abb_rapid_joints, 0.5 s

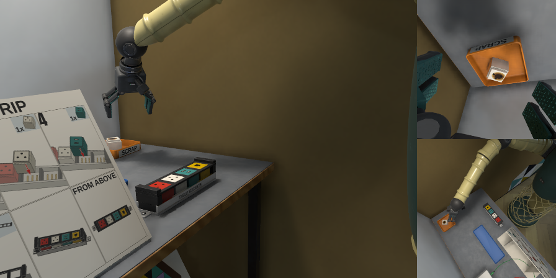R joints 115 -1 32 62 -62 -47 68, 1030 -1 928, 44 -14 -89, 30 95 0, 112. Torso joints 602. Camera 5 579 1114, 73 -65 -24, -67 -74 -2
MoveAbsJ [114.9,-1.3,32.0,62.1,-62.3,-46.6,68.4], vmax, fine, tool0;
g_MoveTo 111.7;
Set_torso [602.4];

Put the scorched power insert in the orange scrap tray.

Stop;
